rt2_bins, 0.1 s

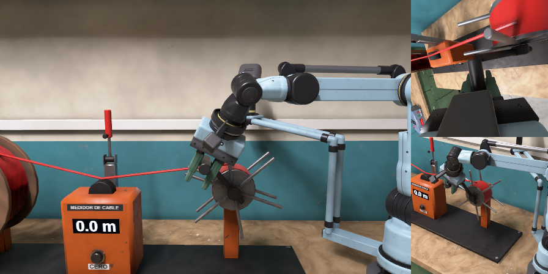R 332 -317 263, 8 -52 -85, -63 63 -44, 28. Camera 739 136 440, -68 -72 -15, -73 69 -1

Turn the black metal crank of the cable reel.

0 132 124 119 127 127 128 184
